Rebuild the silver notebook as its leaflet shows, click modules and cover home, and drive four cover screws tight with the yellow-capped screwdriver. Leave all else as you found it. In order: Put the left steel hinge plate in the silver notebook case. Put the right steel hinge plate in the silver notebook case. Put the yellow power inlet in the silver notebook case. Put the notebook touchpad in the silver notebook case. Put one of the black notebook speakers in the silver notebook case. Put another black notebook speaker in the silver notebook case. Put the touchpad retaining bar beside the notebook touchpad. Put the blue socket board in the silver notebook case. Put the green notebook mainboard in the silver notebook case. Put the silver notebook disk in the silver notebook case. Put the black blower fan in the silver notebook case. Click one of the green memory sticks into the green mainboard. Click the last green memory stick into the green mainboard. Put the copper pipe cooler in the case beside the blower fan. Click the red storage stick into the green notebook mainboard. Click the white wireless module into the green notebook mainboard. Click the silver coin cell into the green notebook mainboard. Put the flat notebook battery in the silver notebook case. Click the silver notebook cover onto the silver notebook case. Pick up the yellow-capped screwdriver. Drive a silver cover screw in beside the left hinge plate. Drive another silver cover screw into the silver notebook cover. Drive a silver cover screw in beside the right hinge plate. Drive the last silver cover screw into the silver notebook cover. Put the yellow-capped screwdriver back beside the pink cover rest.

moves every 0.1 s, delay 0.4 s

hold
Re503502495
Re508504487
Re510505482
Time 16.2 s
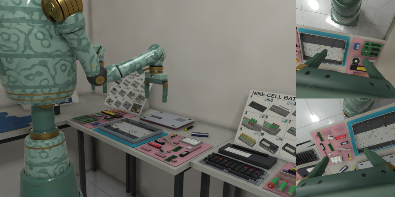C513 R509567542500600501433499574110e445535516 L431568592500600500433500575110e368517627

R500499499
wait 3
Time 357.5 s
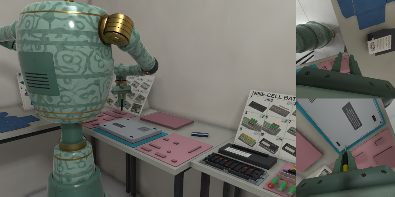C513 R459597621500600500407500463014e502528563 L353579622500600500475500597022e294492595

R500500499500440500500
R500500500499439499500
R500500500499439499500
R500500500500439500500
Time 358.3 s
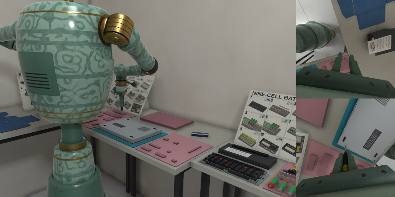C513 R459597621500600499513499401014e501528563 L353579622500600500475500597022e294492595

R499500500500439500500
R499499500500439500500
R500500499500439500500
R500500499500439500500
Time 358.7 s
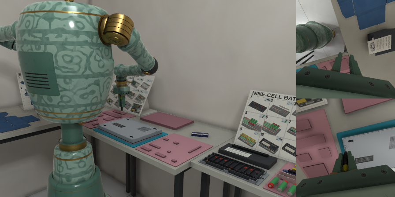C513 R459598621501600500585499447014e501528563 L353579622500600500475500597022e294492595

R500501499499445500500
R500500500500484500500
R500500500500530501500
R500500500500555501500
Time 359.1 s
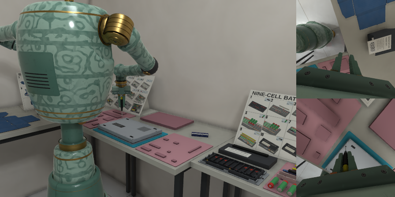C513 R459598621500600501594499533014e501528563 L353579622500600500475500597022e294492595

R501500500500560500500
R500500500500560500500e501498502
R500500499500560500500
R500500499500560500500
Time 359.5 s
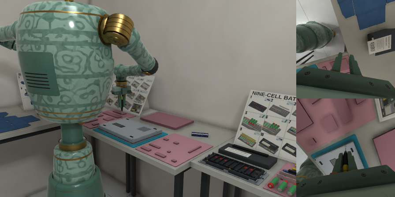C513 R459598621499600500597501525014e501529563 L353579622500600500475500597022e294492595

R501499499500561500500
R500500500500561500500
R500500500500561500500
R500499499500561500500
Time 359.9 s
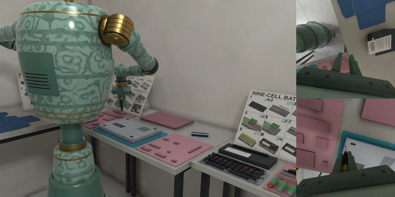C513 R459598621500600500587500450014e502528563 L353579622500600500475500597022e294492595

R500499499501561499500
R500500499501561500500
R499500499501561500500
R500500499500561501500e501498501
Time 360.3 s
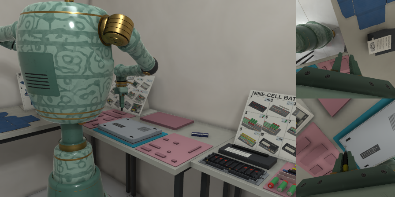C513 R459598621500600500505500400014e501529563 L353579622500600500475500597022e294492595

R500500500500561501500
R501499500500561501500
R500499500501560500500
R500500500501560500500
